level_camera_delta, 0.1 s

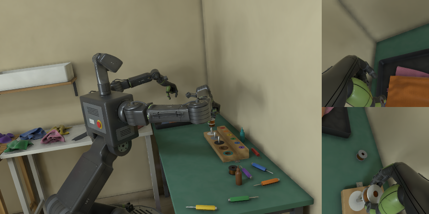R 224 551 1475, 0 100 0, 52 0 85, 34, tips 15 20 124, 24 68 125, 7 70 125, -10 43 56, -22 42 51. L 26 515 1955, 5 100 -1, -84 4 -54, 25, tips 15 -19 124, 15 -75 125, 6 -43 74, -10 -40 66, -21 -39 60. Base. Camera 663, -4 29 96, 99 12 0

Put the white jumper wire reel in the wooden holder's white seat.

R499505500500500500485t500510498i499495499m500494498r500500500l500500500 L500500500500500500499t500500499i500499500m500500500r500500500l500500500 B500500500
